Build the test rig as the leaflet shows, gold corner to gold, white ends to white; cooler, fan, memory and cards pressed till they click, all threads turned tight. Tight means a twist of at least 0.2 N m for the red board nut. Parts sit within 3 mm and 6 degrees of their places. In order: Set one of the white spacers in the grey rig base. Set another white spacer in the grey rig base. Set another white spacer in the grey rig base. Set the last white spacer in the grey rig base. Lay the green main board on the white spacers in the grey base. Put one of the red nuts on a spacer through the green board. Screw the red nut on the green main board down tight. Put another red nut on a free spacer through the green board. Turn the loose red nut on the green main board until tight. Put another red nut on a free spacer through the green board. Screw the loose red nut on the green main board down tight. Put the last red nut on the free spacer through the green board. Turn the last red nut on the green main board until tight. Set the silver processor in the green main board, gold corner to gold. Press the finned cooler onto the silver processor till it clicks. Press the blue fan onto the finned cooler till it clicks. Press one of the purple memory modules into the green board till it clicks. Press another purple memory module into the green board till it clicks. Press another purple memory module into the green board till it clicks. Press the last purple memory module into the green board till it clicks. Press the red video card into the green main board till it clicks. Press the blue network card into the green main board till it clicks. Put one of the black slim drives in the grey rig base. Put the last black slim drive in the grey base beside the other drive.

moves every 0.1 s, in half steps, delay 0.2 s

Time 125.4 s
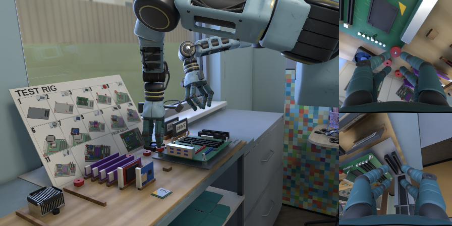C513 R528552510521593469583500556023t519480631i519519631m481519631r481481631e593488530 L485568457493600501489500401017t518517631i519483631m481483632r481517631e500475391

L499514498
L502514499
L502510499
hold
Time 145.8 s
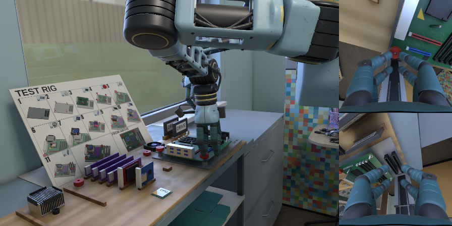C513 R529552510521593469583500556023t519480631i519519631m481519631r481481631e593488530 L526569434506600497548500588010t518513631i519486631m481486631r481513631e496484371

L479508491499656498500
L479508496499656498500i500499502e501496508
L478508500497656499500e501492513
L479508507498654501500t500502501e501492513
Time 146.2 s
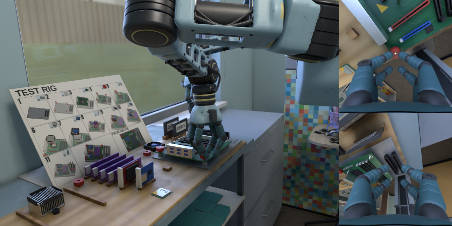C513 R529552510521593469583500556023t519480631i519519631m481519631r481481631e593488530 L523569432501600494598500519010t519513631i519487630m481486631r481513631e496484371

L482508510498654501500e502496514
L486508512498646501500t500501501e501496513
L491510510498606501500i500497502
L496510506498560501500
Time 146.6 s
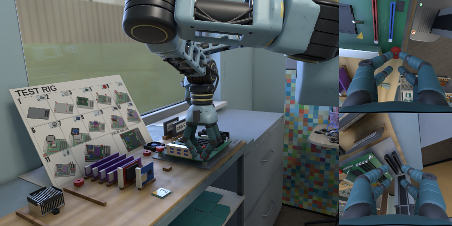C513 R528552510521593469583500556023t519480631i519519631m481519631r481481631e593488530 L519569433496600495578500437010t519514631i519488631m481486631r481513631e496482372

Li500496502
Lt500500501
Li500495502
hold
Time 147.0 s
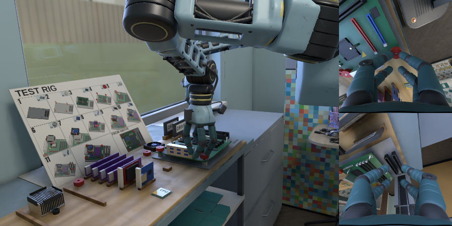C513 R529552510521593469583500556023t519480631i519519631m481519631r481481631e593488530 L518569434494600497551500414010t519514631i519489631m481486631r481513631e496481372

L502506499t500502501i500492502m500498500r500502500
L502498499t500503501i500491502
L503496497498474501500t500503500
L509496490498428501500t500503500i500493501
L515496485500386500500t500503500i500501499
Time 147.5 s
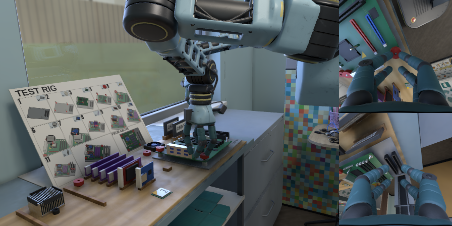C513 R528552510521593469583500556023t519480631i519519631m481519631r481481631e593488530 L518569434494600496551500414015t519514632i519483632m481485631r481515631e496481372

L520496485501360502500t500500499i500504499e500504494
L522498491500350500500i500504499e500502500
L522500495498348501500i500503499
L524500501500346500500t500499500
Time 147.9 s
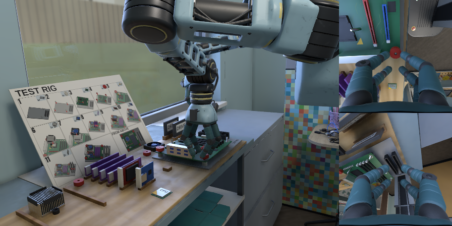C513 R528552510521593469583500556023t519480631i519519631m481519631r481481631e593488530 L521568432498600494592500460018t519517631i519482632m481485631r481515631e496482371

L523500503500346500500
L521500509500346500500e499506498
L520500511500346500500e500504504
L516500517500346500500e500502504
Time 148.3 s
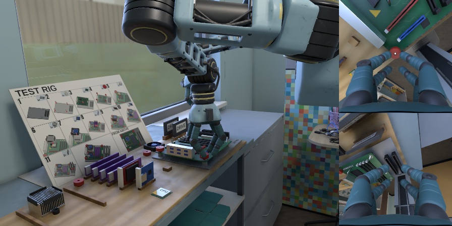C513 R528552510521593469583500556023t519480631i519519631m481519631r481481631e593488530 L524568432503600494589500545015t519516631i519484631m481485631r481515631e496483371

L512500519500346500500e500504504
L507500521500346500500e499504503
L502500521500346500500e499504503
L498500520500346500500t500497499i500506498m500505498r500494498e499504503
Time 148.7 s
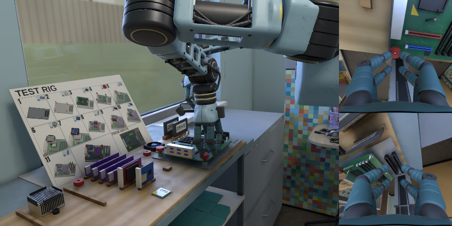C513 R528552510521593469583500556023t519480631i519519631m481519631r481481631e593488530 L526569435507600499523500597015t519516631i519484631m481484631r481515631e496484371

L492500518500346500500t500488495i500519492m500518492r500481492e499504503
L487498516500346500500t500494498i500510497m500509497r500490497e500502504
L484500513500346500500t500491497i500513494m500513495r500486494e500502504
L487504510500374500500t500505503i500491504m500493504r500508503
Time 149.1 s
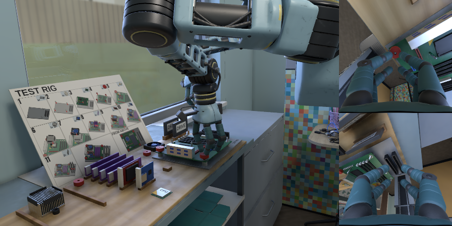C513 R528552510521593469583500556023t519480631i519519631m481519631r481481631e593488530 L526569439505600504440500580000t519509629i519493628m481493628r481507628e496484371

L492510506500420500500m500493503
L502510499500488500500
L510510494500560500500t500505502
L517510489502612499500t500506502i500494502
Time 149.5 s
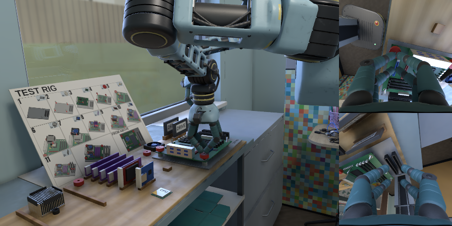C513 R529552510521593469583500556023t519480631i519519631m481519631r481481631e593488530 L523569441501600507404499527002t519509629i519491629m481489630r481511630e496485372

L517510484501640497500t500507502i500493502e501500502
L514510481501652497500i500492502
L510510478501656497500t500508503i500491503
L505510476501656497500t500509503
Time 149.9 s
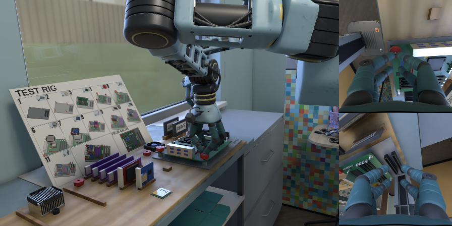C513 R529552510521593469583500556023t519480631i519519631m481519631r481481631e593488530 L526569439505600505435500576003t519510629i519491629m481487631r481513631e496484372

L503510475501656497500t499510504i500491504e501500502
L496510476499656498500i500491504
L493510477499658498500t499510504i500490504
L487510479499658498500t500502501i500490504
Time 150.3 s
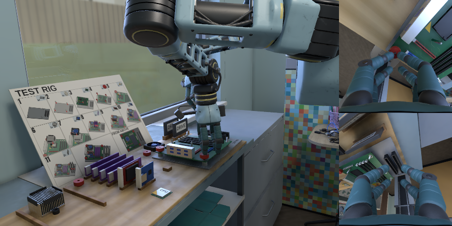C513 R529552510521593469583500556023t519480631i519519631m481519631r481481631e593488530 L527569436506600499516500599006t519511630i519489629m481486631r481513631e496483372

L484510483499658498500t500496499i500489505
L479510487499656498500t501494498e501498502
L478510490498656496500i500488505e502494504
L478510494497656497500e501494508
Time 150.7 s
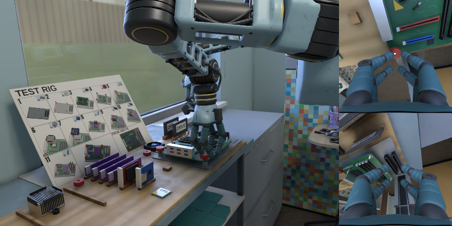C513 R529552510521593469583500556023t519480631i519519631m481519631r481481631e593488530 L525569433502600495586501550012t518517632i519489630m481486631r481513631e496483372

L477510501497656497500i500486505e501496508
L479510507497656499500e501498513
L480510510497656499500i500485506e501498513
L486510512498630501500i500484506
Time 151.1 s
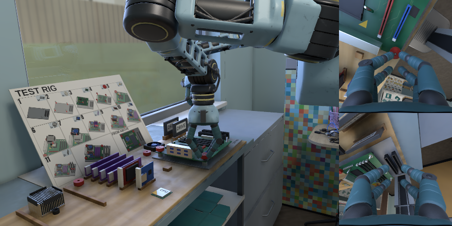C513 R529552510521593469583500556023t519480631i519519631m481519631r481481631e593488530 L521569432498600494594500466008t519514631i519490630m481486631r481513631e496481372

L492510508498584501500i500483506
Lt499500500i500482506
Li500481506
Li500481506
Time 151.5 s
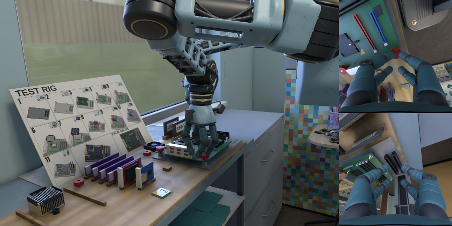C513 R529552510521593469583500556023t519480631i519519631m481519631r481481631e593488530 L518569434494600497554501416007t519514631i519490630m481486631r481513631e496481372

Li500480506
L500510500t500502500i500477505m500498500r500502500
L500504500i500476505
L502498499496494502500i500475505
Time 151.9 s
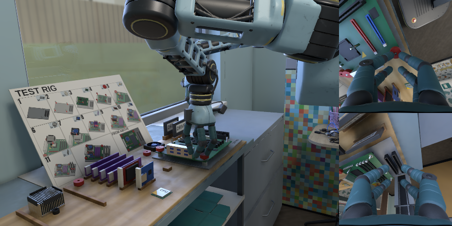C513 R529552510521593469583500556023t519480631i519519631m481519631r481481631e593488530 L518569434494600498551501414008t518514631i519489630m481486631r481514631e496481372

L505498496496452502500i500480504
L511494489498404501500t501500500i500506498
L518496486500368500500i500515496e500504500
L520498485498352501500i500518495e499504498
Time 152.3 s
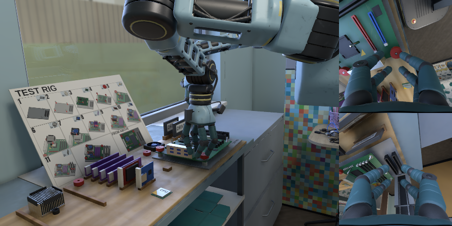C513 R528552510521593469583500556023t519480631i519519631m481519631r481481631e593488530 L519569434495600495568500427031t518516631i519468635m481485631r481515631e496481372

L518498482498344501500i500519495e500504496
L519500479498342501500i500519494e499506492
L520500492502342499500i500508497e500506494
L522500506500344500500i500500501e498506501
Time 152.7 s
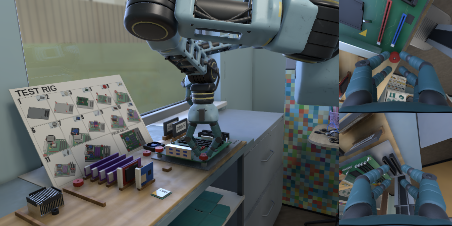C513 R528552510521593469583500556023t519480631i519519631m481519631r481481631e593488530 L522569432500600493600500503013t519516631i519486630m481485631r481515631e496481371

L522500517499344498500i500496502e499506503
L518500518500344500500e499504503
L514500518500344500500e499504503
L510500518500344500500e500504504
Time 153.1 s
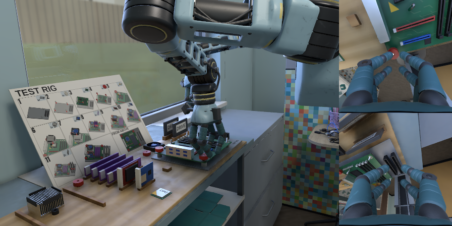C513 R528552510521593469583500556023t519480631i519519631m481519631r481481631e593488530 L526569434506600496560500580013t519516631i519486631m481484631r481515631e496482371

L504500520500344500500i500498500e499504503
L498500522500344500500t500499500i500499500m500501500r500499500e499504503
L494500522500344500500t500492497i500511496m500511496r500489496e499504503
L491500519500346500500t500483492i500525487m500525487r500475487e499502503
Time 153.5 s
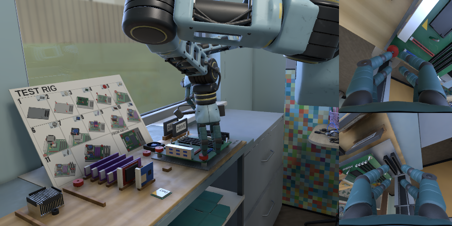C513 R528552510521593469583500556023t519480631i519519631m481519631r481481631e593488530 L526569438506600503465500594014t519515631i519485631m481485631r481515631e496483372

L486500514500346500500t500475486i500536476m500536476r500464476e499502503
L484500509500352500500t500505502i500493503m500493503r500507503e500502504
L487506505500394500500t500507504i500490505
L494512502500448500500t500508504i500489505m500491504r500509504
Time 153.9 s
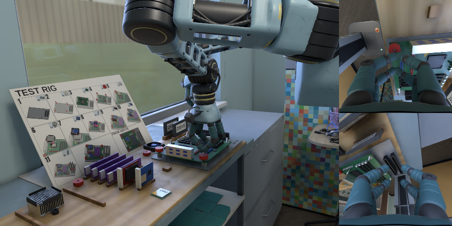C513 R528552510521593469583500556023t519480631i519519631m481519631r481481631e593488530 L524569440503600506410500544000t519507628i519496626m481495627r481505627e496483372

L506510498500526500500
L514510492500590500500
L518510486502632499500t499505502i500494502e501502497
L516510482501650497500m500500501r500500501e501502502
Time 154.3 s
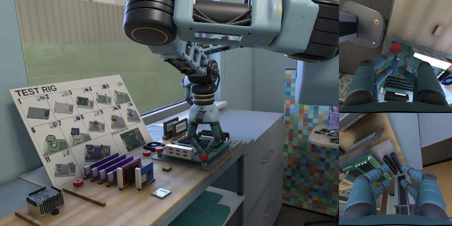C513 R529552510521593469583500556023t519480631i519519631m481519631r481481631e593488530 L524569440502600506409499540004t519510630i519490629m481486631r481514631e496483373

L511510480501656497500t499506502i500494502r500499500e500502500
L506510478501658497500t500503501i500495503m500501500e499502498
L503510475502658499500t500499500i500496503e500502494
L498510475502658499500e500502494
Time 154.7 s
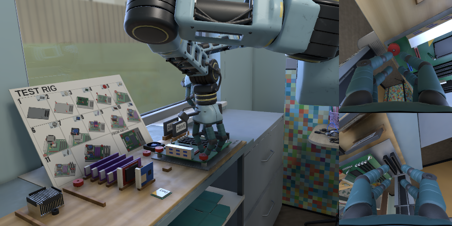C513 R529552510521593469583500556023t519480631i519519631m481519631r481481631e593488530 L527569438506600501470501595014t518515631i519486630m481486632r481514631e496482373

L493510477501658497500i500498503e500504494
L488510481500658496500e499502498
L484510483500658496500e500502500
L483510485500658496500i500497504
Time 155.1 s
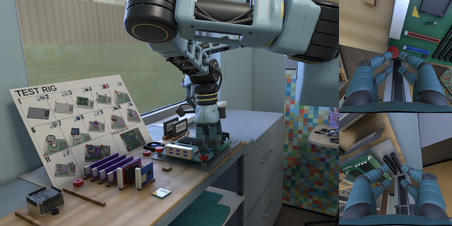C513 R529552510521593469583500556023t519480631i519519631m481519631r481481631e593489530 L526569434505600496555501584011t518514631i519487630m481487631r481513631e496482373

L480510489500660496500i500495504
L478510494499660498500e500500506
L478510500499658498500i500491505e501496508
L478510505497658499500i500488505e501496513
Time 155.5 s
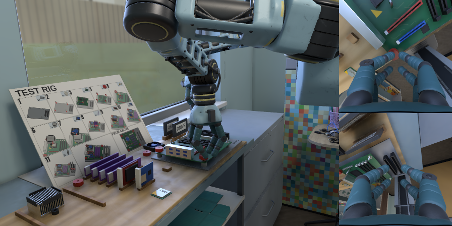C513 R529552510521593469583500556023t519480631i519519631m481519631r481481631e593488530 L523569432500600494599500510005t518514631i519492629m481487631r481513631e496481372

L480510510497658499500i500486506e501500513
L483508511497650499500i500483506e501500513
L489510509498608501500i500482506
L493510505498562501500i500481506
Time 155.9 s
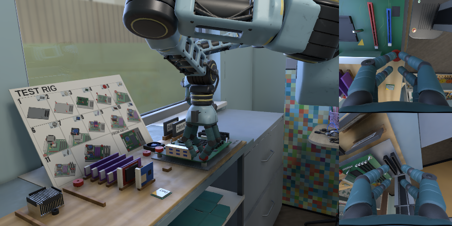C513 R529552510521593469583500556023t519480631i519519631m481519631r481481631e593488530 L519569433495600496571500430004t519514631i519494630m481487631r481513631e497480372

Li500479505
Li500478505m500498500
Li500477505
Lt500498499i500478505m500497501
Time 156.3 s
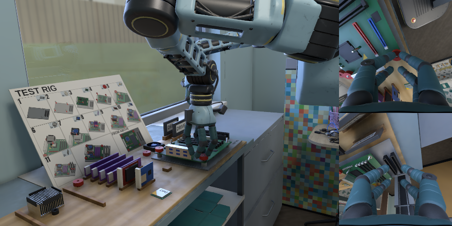C513 R529552510521593469583500556023t519480631i519519631m481519631r481481631e593488530 L519570434495600497551500414014t519515631i519484632m481489630r481513631e497480372

L498504501t500500499i500501499m500493502r500502500
L498496501i500510497m500492502
L502492499499474503500t500501500i500512497m500491502
L508492492500428500500t499500500m500490502
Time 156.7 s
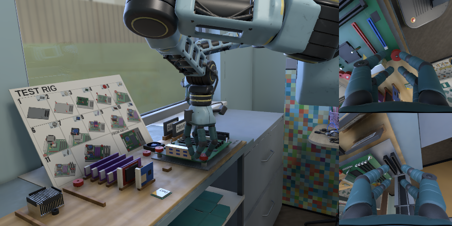C513 R529552510521593469583500556023t519480631i519519631m481519631r481481631e593488530 L519570434495600496551500414023t519515631i519476634m481489630r481514631e497480373

L515496489500384500500m500492502r500501500e501502502
L521498487500360500500i500502499m500499500e500504500
L523498488498350501500m500503500e500502500
L524500494500346500500e499506498
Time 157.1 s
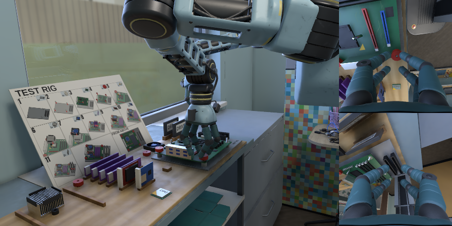C513 R528552510521593469583500556023t519480631i519519631m481519631r481481631e593488530 L520569433497600494587500451016t518515631i519484632m481480632r481515631e497480372

L523500499500344500500e499506498
L524500505500344500500e498506501
L521500509500344500500e500506504
L519500514500344500500e499506503
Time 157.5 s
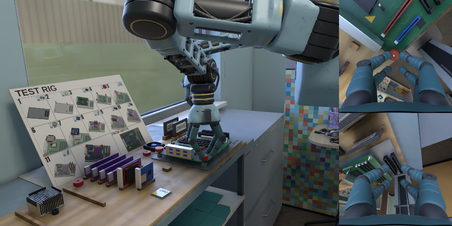C513 R528552510521593469583500556023t519480631i519519631m481519631r481481631e593488530 L524569432503600494593499536015t518515631i519484631m481484632r481516631e496481372

L515500515500344500500e500506500
L512500519500346500500e499504503
L506500519500346500500e500502504
L502500521500346500500e499502503
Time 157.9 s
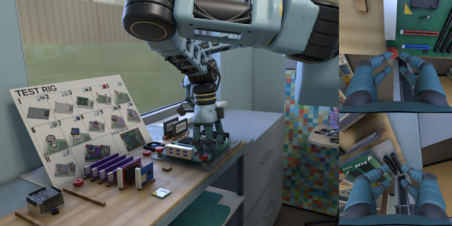C513 R528552510521593469583500556023t519480631i519519631m481519631r481481631e593488530 L526569435507600498531499595015t518515631i519485631m481484632r481516631e496481372

L496500521500344500500t501498499i500505498m500506498r500495498e500502504
L493500520500344500500t501488496i500519492m500521491r500480492e499502503
L487500516500344500500t500479489i500532481m500534480r500467480e500502504
L484500513500344500500t500474484i500537472m500538471r500462472e499502503
